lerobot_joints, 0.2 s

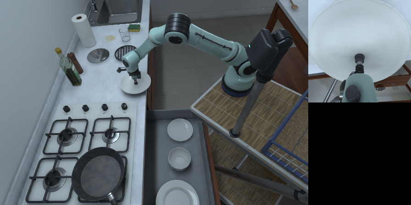R joints -53 52 -32 98 -141 -41 -46, 753 299 449, 0 0 -100, 73 -69 0, 0. Camera 0 761 1392, 47 -37 -80, -70 -71 -9
{"j1.pos": -52.6, "j2.pos": 51.7, "j3.pos": -31.7, "j4.pos": 98.1, "j5.pos": -141.3, "j6.pos": -41.4, "j7.pos": -46.0, "grip.pos": 0}

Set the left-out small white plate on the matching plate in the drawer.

{"j1.pos": -53.1, "j2.pos": 45.8, "j3.pos": -31.1, "j4.pos": 107.1, "j5.pos": -142.5, "j6.pos": -37.6, "j7.pos": -49.2, "grip.pos": 0}
